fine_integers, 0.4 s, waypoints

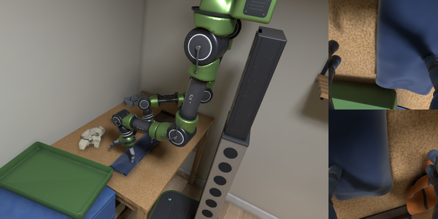R 395 -49 59, 26 -4 -97, 96 -13 26, 124, tips 0 -71 145, 12 70 147, -12 70 147. L 419 155 59, 25 -4 -97, -96 13 -25, 124, tips 0 71 145, 12 -70 147, -12 -70 146. Base. Camera -36 956 939, 25 -81 -52, -92 -37 13
39484,-4886,5858,22103,19263,2498,12405,0,-7107,14534,1152,6990,14688,-1152,7027,14663,41875,15523,5904,-19451,22340,-2922,12384,0,7102,14544,1152,-6984,14651,-1151,-6999,14642,0,0,0

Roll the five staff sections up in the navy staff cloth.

39768,-4958,5705,22068,19233,2567,12387,0,-7070,14607,1152,6996,14682,-1151,7034,14656,42157,15451,5745,-19421,22284,-3012,12374,0,7079,14571,1152,-6992,14644,-1151,-7007,14635,-6,3,2
